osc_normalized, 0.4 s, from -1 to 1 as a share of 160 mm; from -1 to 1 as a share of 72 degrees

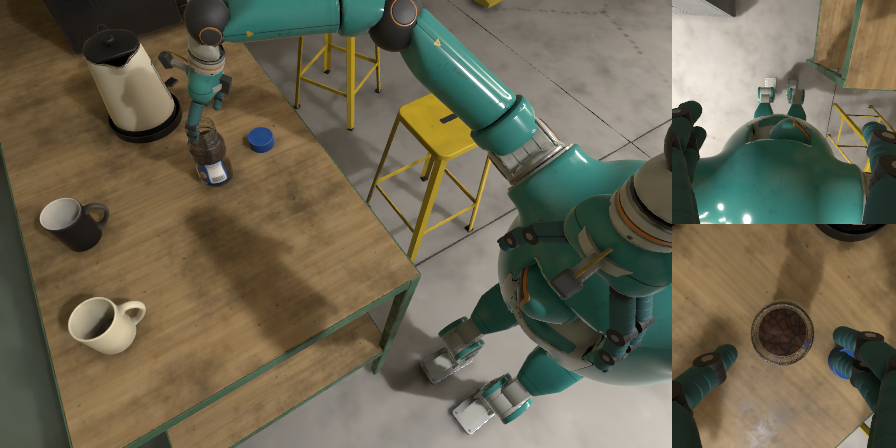R 504 -651 186, 22 -23 -95, -68 -73 2, 79, tips 0 -48 145, 12 48 147, -12 48 147. L 304 -4 377, 0 0 -100, 0 -100 0, 126, tips 0 75 145, 12 -74 147, -12 -74 147. Camera 597 19 792, -27 -45 -85, -86 51 1

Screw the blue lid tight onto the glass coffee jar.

[0.055, -0.030, -0.141, 0.002, -0.003, 0.004, -0.02, 0.000, 0.031, 0.000, 0.000, -0.022, 0.000, 0.000, -0.022, 0.000, 0.000, 0.000, 0.000, 0.000, 0.000, 0.000, -1.00, 0.000, 0.000, 0.000, 0.000, 0.000, 0.000, 0.000, 0.000, 0.000]
